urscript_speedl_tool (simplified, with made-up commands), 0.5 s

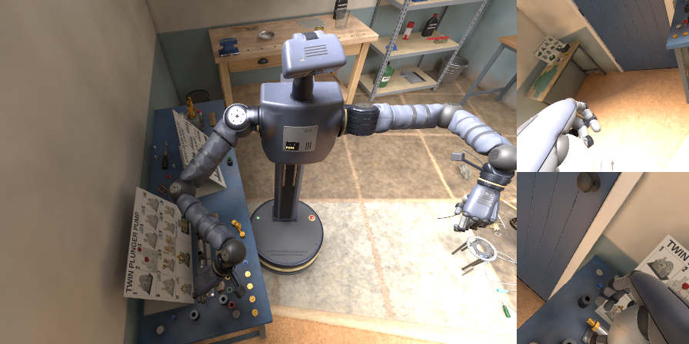R -183 882 203, 2 100 -7, -92 -1 -38, 36, tips 15 21 125, 23 72 126, 6 72 125, -10 41 66, -21 39 60. L 584 706 365, 0 100 0, 50 0 87, 23, tips 17 -21 106, 16 -73 108, 6 -44 74, -10 -40 66, -21 -39 60. Base. Camera 1860, -3 77 63, 100 4 0

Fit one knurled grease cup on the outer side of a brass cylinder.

right: speedl(in_tool([0.050, -0.088, 0.182, 0.03, -0.13, -0.20]), a=5)
right: rq_move(160)
right: set_thumb([0.000, 0.000, 0.000])
right: set_index([0.000, 0.000, 0.000])
right: set_middle([0.000, 0.000, 0.000])
right: set_ring([0.000, 0.000, 0.000])
right: set_little([0.000, 0.000, 0.000])
left: speedl(in_tool([0.000, 0.000, 0.000, 0.00, 0.00, 0.00]), a=5)
left: rq_move(194)
left: set_thumb([0.000, 0.000, 0.000])
left: set_index([0.000, 0.000, 0.000])
left: set_middle([0.000, 0.000, 0.000])
left: set_ring([0.000, 0.000, 0.000])
left: set_little([0.000, 0.000, 0.000])
set_base([0.000, 0.000, 0.000])
